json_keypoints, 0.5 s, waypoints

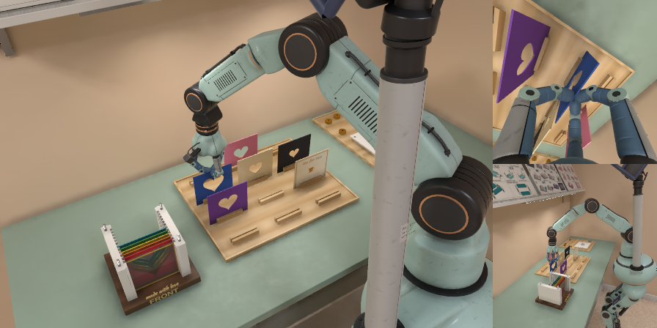R 526 236 106, 1 0 -100, 100 0 1, 0, tips 0 -10 132, 5 4 132, -6 4 132. Base. Camera -340 584 876, 69 -37 -62, -49 -87 -4
{"arm": {"points": [524.9, 236.4, 225.8, 516.1, 236.4, 105.7, 536.2, 236.4, 105.9], "thumb": [0.0, -9.7, 132.2], "index": [5.3, 4.3, 132.0], "middle": [-6.4, 4.3, 132.4]}, "base": [0.0, 0.0, 0.000]}

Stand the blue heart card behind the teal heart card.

{"arm": {"points": [516.1, 253.0, 301.8, 507.2, 253.0, 181.7, 527.2, 253.1, 181.9], "thumb": [0.0, -1.8, 126.9], "index": [-4.6, -2.8, 123.5], "middle": [3.2, -2.2, 123.5]}, "base": [0.0, -0.1, 0.000]}
